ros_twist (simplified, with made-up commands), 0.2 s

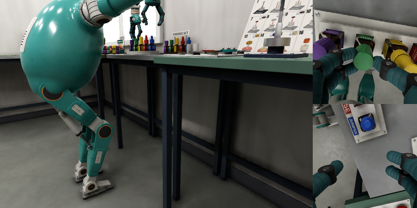R 388 -240 1037, 0 0 -100, 97 -26 0, 60, tips 0 -40 146, 12 38 146, -12 37 146. L 407 -12 966, 0 1 -100, 11 -99 -1, 18, tips 0 18 145, 12 -18 146, -12 -16 146. Base. Camera -262 -1170 883, 56 78 -28, 81 -58 -2

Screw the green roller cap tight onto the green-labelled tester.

right_twist: {linear: {x: 0.000, y: 0.000, z: 0.000}, angular: {x: 0.00, y: 0.00, z: 0.00}}
right_gripper: {position: 0.060}
right_thumb: {thumb_x: 0.000, thumb_y: 0.000, thumb_z: 0.000}
right_index: {index_x: 0.000, index_y: 0.000, index_z: 0.000}
right_middle: {middle_x: 0.000, middle_y: 0.000, middle_z: 0.000}
left_twist: {linear: {x: -0.004, y: 0.000, z: 0.001}, angular: {x: -0.03, y: -0.01, z: -1.96}}
left_gripper: {position: 0.003}
left_thumb: {thumb_x: 0.000, thumb_y: 0.000, thumb_z: 0.000}
left_index: {index_x: 0.000, index_y: 0.000, index_z: 0.000}
left_middle: {middle_x: 0.000, middle_y: 0.007, middle_z: -0.005}
cmd_vel: {linear: {x: 0.000, y: 0.000}, angular: {z: 0.00}}
